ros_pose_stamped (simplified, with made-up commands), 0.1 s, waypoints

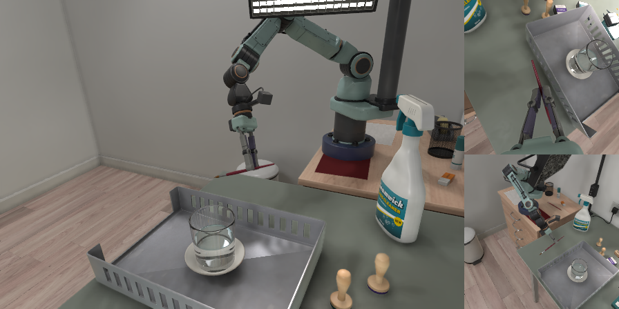R 436 262 126, 2 54 -84, 82 48 33, 5. Camera 632 846 412, -23 -89 -39, -96 27 -5
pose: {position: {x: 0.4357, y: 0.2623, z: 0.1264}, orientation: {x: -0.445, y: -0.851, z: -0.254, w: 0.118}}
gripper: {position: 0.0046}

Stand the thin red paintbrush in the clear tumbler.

pose: {position: {x: 0.4865, y: 0.3309, z: 0.1864}, orientation: {x: -0.481, y: -0.771, z: -0.380, w: 0.175}}
gripper: {position: 0.0000}
